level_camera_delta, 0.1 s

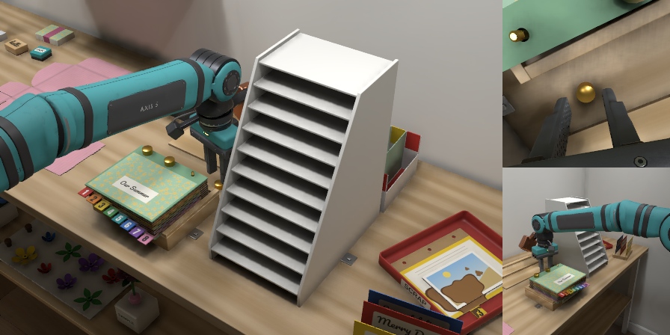R -85 846 1051, 0 100 0, -66 0 75, 33. Base. Camera 884, -1 62 78, 100 2 0

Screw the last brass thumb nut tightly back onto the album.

R500522499500500500500 B500500500
